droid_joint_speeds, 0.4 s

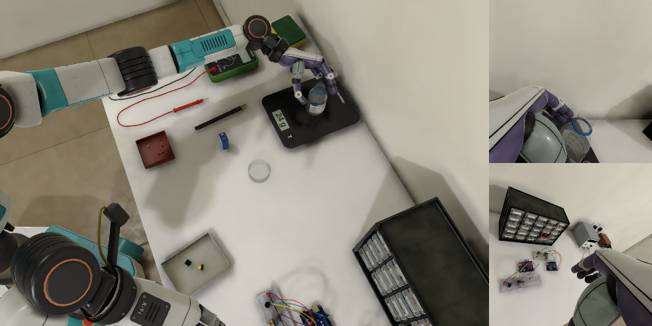R joints 113 21 -83 107 -107 95 -96, 505 34 359, 0 0 -100, 100 0 0, 93, tips 15 -10 122, 21 103 119, 4 105 123, -13 105 119, -28 101 98. L joints 24 49 22 43 99 -55 -7, 545 644 81, 60 -65 -47, -74 -67 -2, 66, tips 15 -5 122, 21 -87 123, 4 -86 123, -13 -87 119, -27 -85 105. Torso joints 349. Camera 622 22 999, -18 37 -91, 92 38 -2

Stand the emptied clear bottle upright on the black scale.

[0.00, 0.00, 0.00, 0.00, 0.00, 0.00, 0.00, 0.00, 0.000, 0.000, 0.000, 0.000, 0.000, 0.000, 0.000, 0.000, 0.000, 0.000, 0.000, 0.000, 0.000, 0.000, 0.000, 0.00, 0.10, 0.07, -0.14, 0.05, -0.13, -0.09, 0.11, -0.001, 0.025, 0.000, 0.000, -0.025, -0.005, 0.000, -0.027, 0.000, 0.000, -0.019, 0.000, 0.000, -0.024, -0.010, 0.000]
